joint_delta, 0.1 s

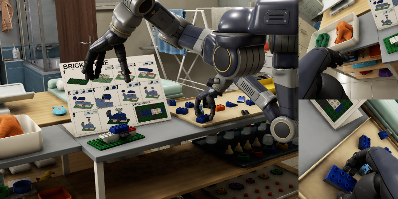R joints 67 -5 -57 126 -4 -87 -2, 399 -242 24, -1 0 -100, 99 -17 0, 38, tips 15 20 124, 24 73 125, 7 73 125, -10 40 66, -21 40 59. L joints -24 101 60 115 -74 -112 -83, 400 333 292, 0 0 -100, -100 0 0, 96, tips 15 12 123, 21 -106 124, 4 -106 125, -13 -107 122, -28 -104 102. Torso joints 579. Base. Camera -277 1101 487, 56 -79 -25, -82 -57 -3

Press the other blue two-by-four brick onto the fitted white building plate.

R500500500500500500501492t500504500i500496500m500496500r500501500l500500500 B500500500
